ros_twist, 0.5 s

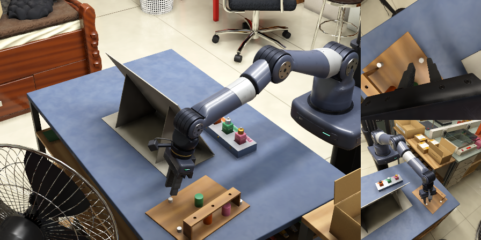R 793 16 61, 24 -7 -97, -27 -96 0, 30. Base. Camera 1508 997 1150, -50 -65 -57, -79 61 -1

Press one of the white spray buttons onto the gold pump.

twist: {linear: {x: 0.015, y: -0.004, z: -0.055}, angular: {x: 0.00, y: 0.00, z: 0.00}}
gripper: {position: 0.030}
cmd_vel: {linear: {x: 0.000, y: 0.000}, angular: {z: 0.000}}
